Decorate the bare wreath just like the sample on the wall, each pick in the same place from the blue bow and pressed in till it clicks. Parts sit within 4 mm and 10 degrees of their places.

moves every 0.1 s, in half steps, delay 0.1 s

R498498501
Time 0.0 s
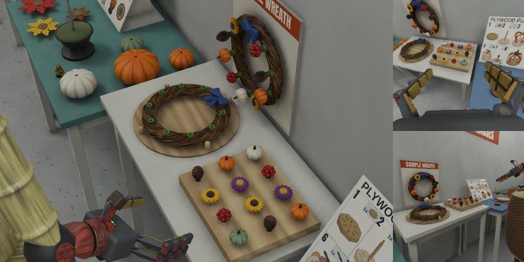C543 R475727432561554558568502427132e397596418

B499503500
B497512500
R496496501 B494525500
B492536500
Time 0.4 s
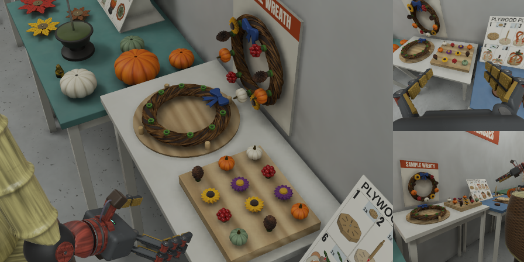C543 R474727434561554558568502427132e396596419

B490543500
B488548500
B488549500
B489546500
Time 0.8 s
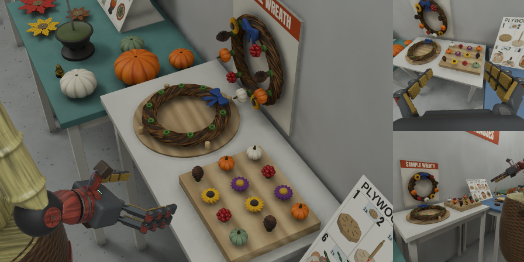C543 R465727453561554558568502427132e389596436

B491539500
B493530501
B496518501
hold
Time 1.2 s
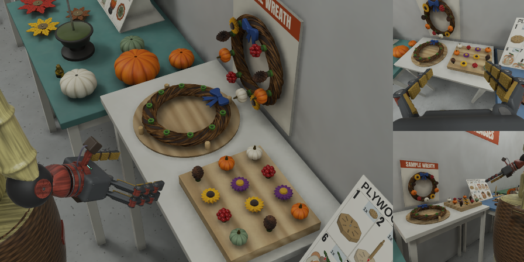C543 R459727467561554558568501427132e382596450

hold
hold
hold
hold
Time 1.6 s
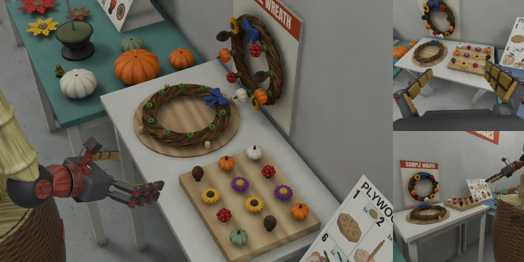C543 R459727466561554558568502427132e382596452

R506500506498500501460
R521504512495500504460
R544510525490500509460
R561512539486500515500
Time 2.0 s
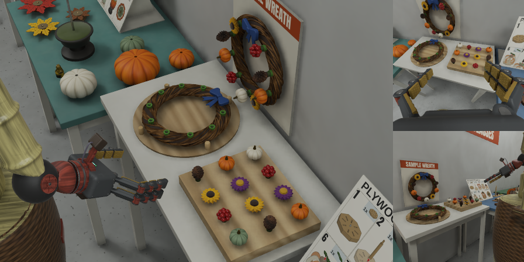C543 R462728469560556557568501427129e382596453

R576516546481502519460
R582518551477506520460
R585518554478510522460
R585516552478516522460
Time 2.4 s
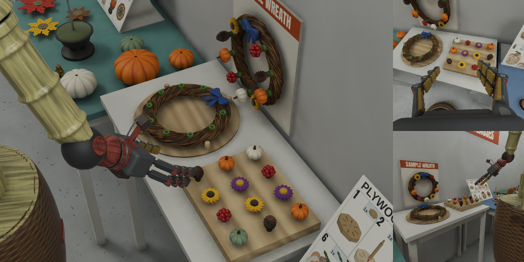C543 R477732477553569549567501426101e389595458

R580514550482522521461
R574514545485526518500
R566512539490532514500
R557510534492536509500
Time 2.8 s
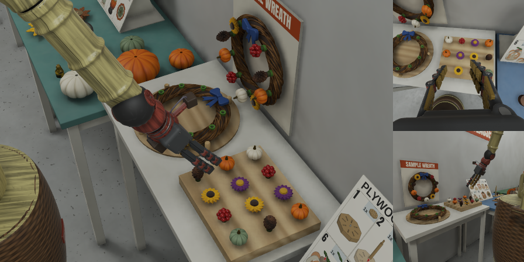C543 R496736489546584530553501415060e401594465

R549506528495536504500
R544504524498536501500
R540504520499538498500
R538504519501538496500
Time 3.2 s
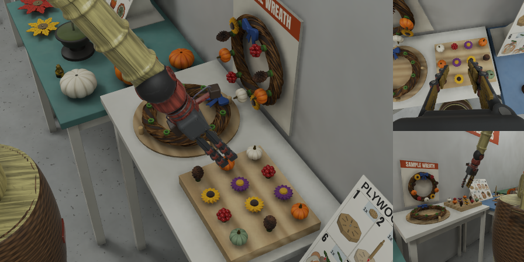C543 R505738494548586516532500405053e410595473

R533502518500536494500
R528502514500536494500
R525502513499536492500
R523502511499536490500
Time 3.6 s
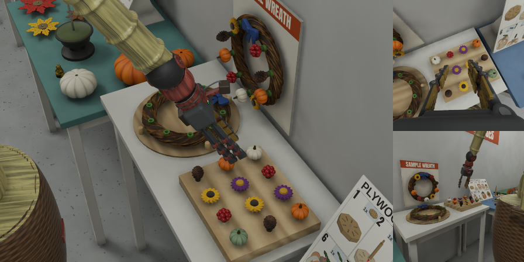C543 R513739499554584503506499400053e412600479

R523500511499534490500
R520500508499530492500
R515500506500522494500
R507500502501514496500
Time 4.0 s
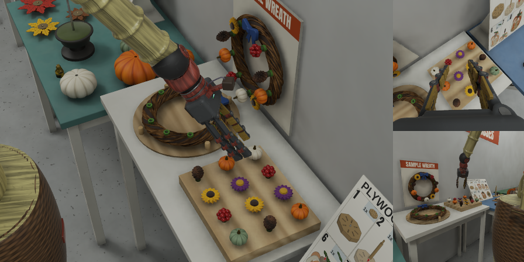C543 R518740502558581488480499402053e414606485

hold
R499496498
hold
hold
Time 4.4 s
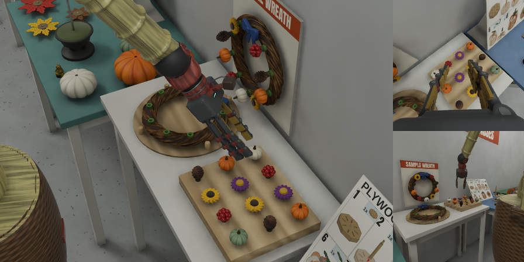C543 R519741502558580485476500403053e414607486

hold
hold
R497494497
R496494495
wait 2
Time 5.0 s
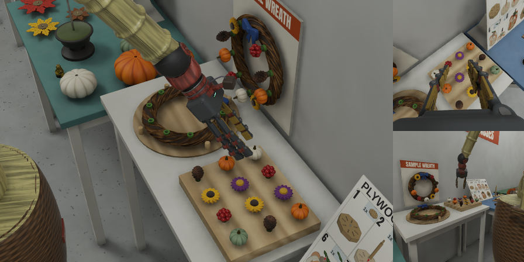C543 R519740502558580485476500403053e414607486

hold
R505506503
R518518509500502500500
R535542518500504500500
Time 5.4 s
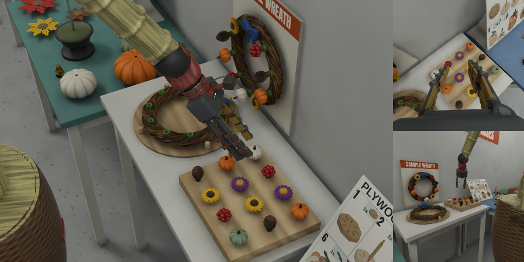C543 R519740502558580485476500403053e415607486

R551558527500506500500
R557568532500506500500
R555564532
R541546522501502497500
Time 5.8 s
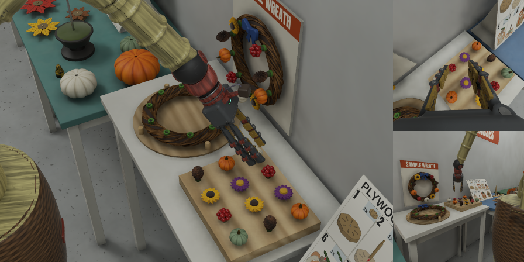C543 R529752507557580483472499404053e427617493

R523526511501502497500
R509508503
hold
hold
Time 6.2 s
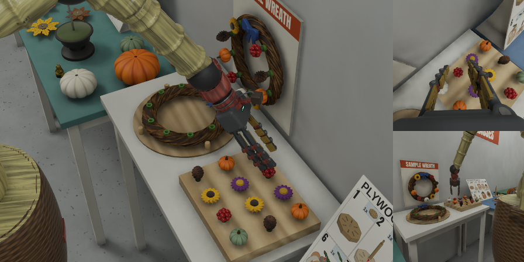C543 R536760511557580482470500404053e433625496

R499496498500500500500
hold
hold
R497498499
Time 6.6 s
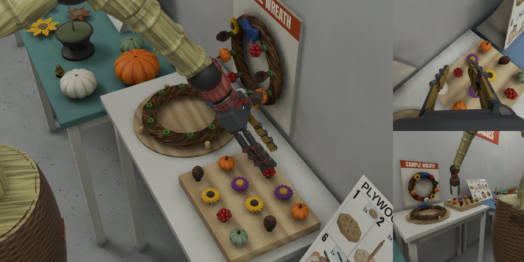C543 R536760511557580482470500404053e434625496

hold
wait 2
R497504499
R497514499
R496530499
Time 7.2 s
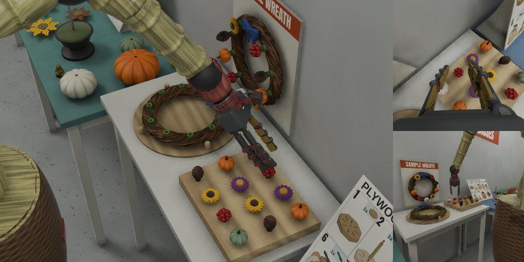C543 R536760511557580482471500404053e434626497

R496542501
R496550499
R497544499
R496532495
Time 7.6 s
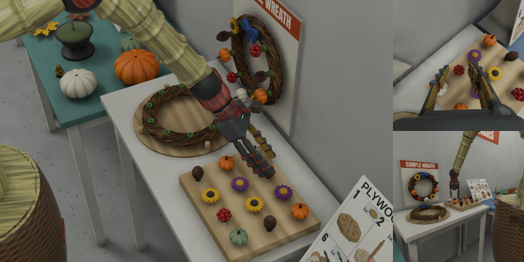C543 R536768512557580482470500404053e436632498

R497518497
R497506497
hold
hold
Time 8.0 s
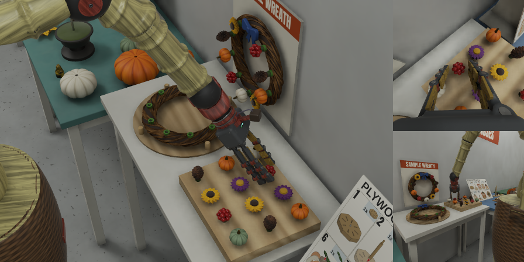C543 R535775512557580482471500404053e438636499

R499496498502500499460
R499498498502500499460
R499496498500500500460
hold
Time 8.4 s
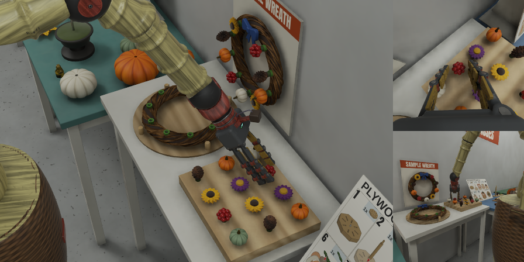C543 R536775512557580483471500404053e438636498

R497496499
R497498497500500500460
R497498497500500500460
R499496496500500500464
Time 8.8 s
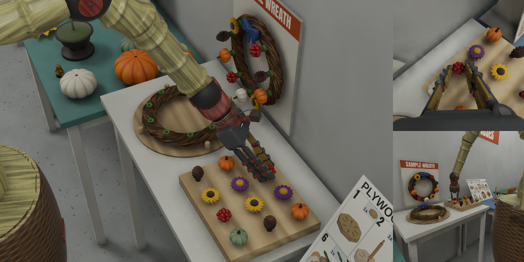C543 R536775512557580482471500404035e438636499

hold
hold
R497496499
R497486499
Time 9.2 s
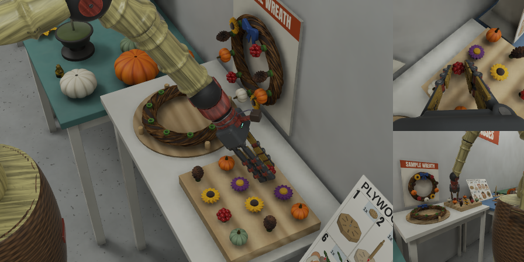C543 R536775512557580482471500404034e438636499

R497474499
R499460498
R499448496
R497432499
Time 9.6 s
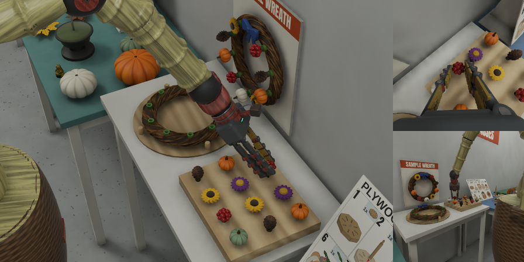C543 R535769512557580482471500404034e436633498

R494420502
R487426513500498500500
R477444526500492500500
R461466547500480500500
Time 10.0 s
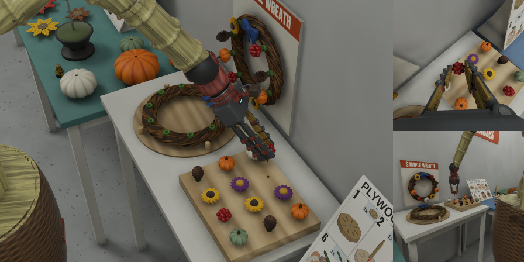C543 R534756513557580483471500404034e431622496

R448480566500472500500
R435490576500466500500
R431494584502464499500
R429494585503464501500
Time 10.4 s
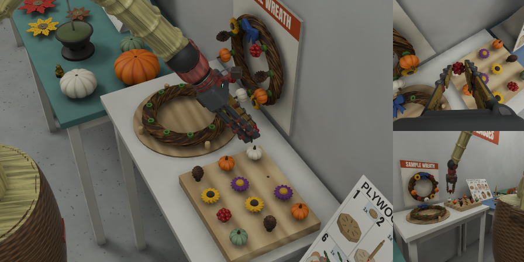C543 R523751528560580495492499400034e423617498

R428494583501466502500
R429494585501466502500
R431494584503466501500
R435494578503466501500
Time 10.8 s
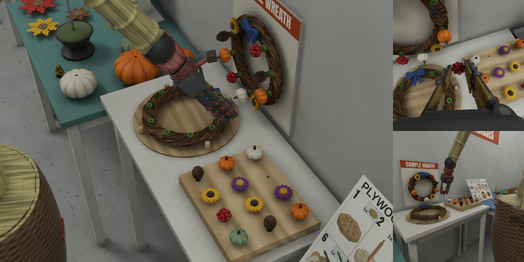C543 R508751547560580509516499401034e414615501

R442498568501468502500
R457506550501476502500
R473516532503486501500
R484522516
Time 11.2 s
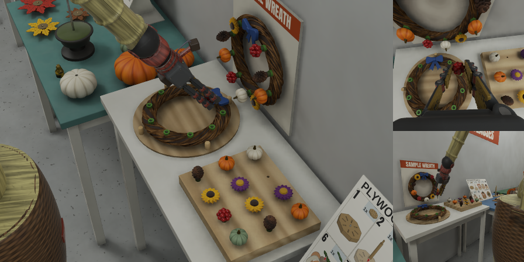C543 R498752560556580520535499406034e408615503

R491522505502498499500
R496510499
R497502497
hold
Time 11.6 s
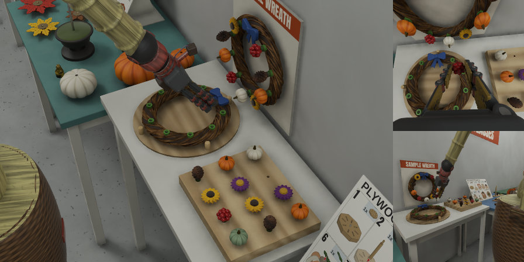C543 R497756562556580522537500407034e407620503

R499498496
hold
hold
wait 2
R506496504
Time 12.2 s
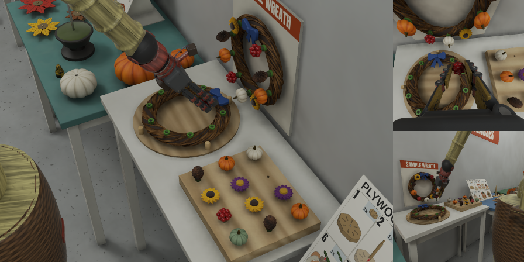C543 R497756561556580522537500407034e407620503

R515498514
R532500532
R542502543
R542506545
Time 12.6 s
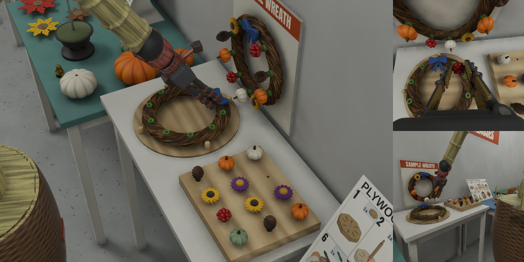C543 R502756566556580522536500407034e411621506

R535512535
R518524517
R503536503
R497538497
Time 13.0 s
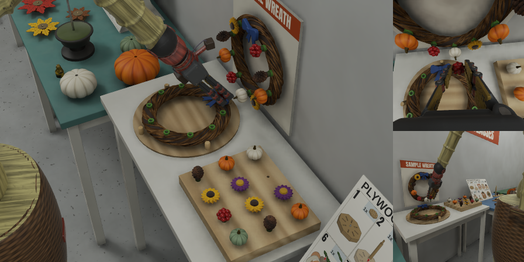C543 R508760573556580522536500407034e418625513

R497530497
R497526497
R497526497
R499526496500500500500
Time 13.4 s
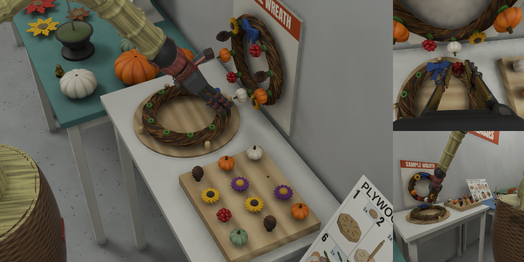C543 R508768572556580522537500407034e418632514

R497524497
R497522497
R496522495
R496514495
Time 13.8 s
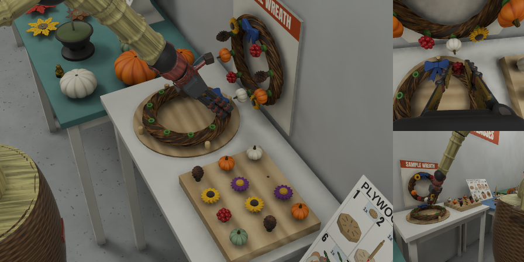C543 R508771573557579522536500407034e419636514

R497504497
R497492497
R497484497
R497482497
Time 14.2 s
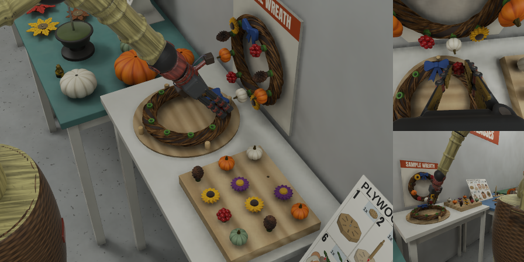C543 R508772573556580522536500407034e419636514

hold
hold
hold
hold
R499504496
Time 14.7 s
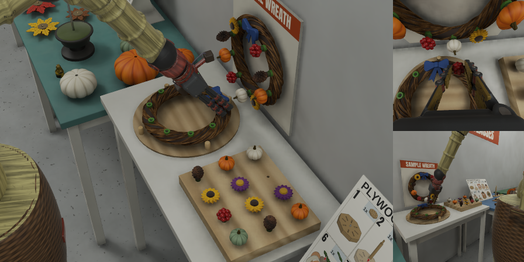C543 R508770573556580522537500407034e418634514

R496510495501500502513
R496508495
hold
hold
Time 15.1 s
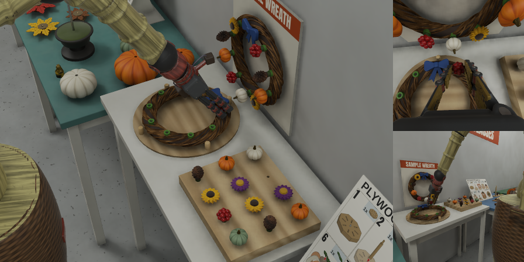C543 R508772573556580522536500407034e419635514

hold
hold
R499494498
R497484499
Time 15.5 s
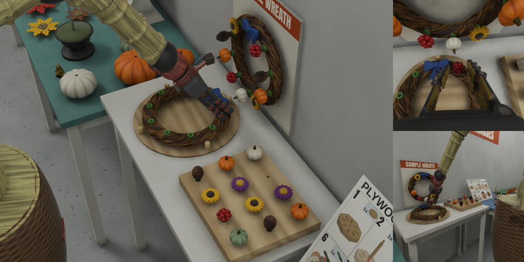C543 R508772572555580522537500407047e419635514

R497470497
R496446495
R496426489
R492428471500504500500
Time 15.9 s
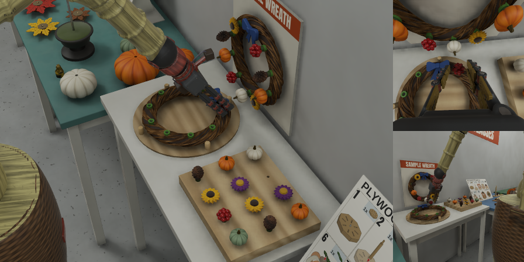C543 R508768572556580522537500407047e418630513

R484446446500508500500
R476474420499514503500
R471492400499520503500
R467506393499522503500
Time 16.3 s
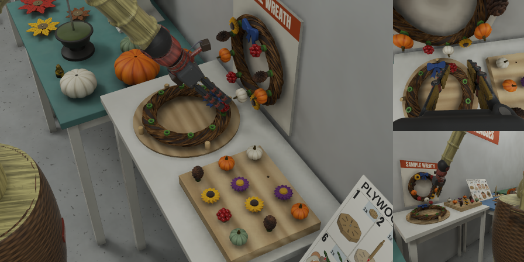C543 R505755563556580519532500405047e413620507

R469508392498520501500
R467508393499520503500
R469508392499520503500
R467508393499520503500e486492465
